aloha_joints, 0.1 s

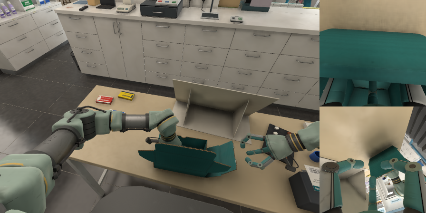R joints 76 57 -105 86 -61 59 46, 477 -244 92, -2 70 -72, -47 62 62, 43, tips 0 -31 136, 25 14 135, -25 14 135. L joints 59 23 -86 94 -141 90 79, 443 40 0, -4 -17 -98, 82 56 -13, 0, tips 0 8 128, 6 -5 129, -7 -4 130. Torso joints 481. Base. Camera 103 18 669, 68 16 -71, 23 -97 0
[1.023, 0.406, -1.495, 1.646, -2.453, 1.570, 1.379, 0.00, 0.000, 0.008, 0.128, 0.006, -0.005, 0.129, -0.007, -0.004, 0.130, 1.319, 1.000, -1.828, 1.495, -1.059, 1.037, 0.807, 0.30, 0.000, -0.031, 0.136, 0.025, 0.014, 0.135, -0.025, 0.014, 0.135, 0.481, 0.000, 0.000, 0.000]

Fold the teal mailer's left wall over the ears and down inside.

[1.010, 0.401, -1.495, 1.631, -2.447, 1.559, 1.372, 0.00, 0.000, 0.008, 0.130, 0.004, -0.003, 0.129, -0.005, -0.003, 0.129, 1.250, 0.990, -1.791, 1.412, -1.053, 1.074, 0.535, 0.37, 0.000, -0.035, 0.136, 0.029, 0.017, 0.136, -0.029, 0.017, 0.136, 0.481, 0.000, 0.000, 0.000]
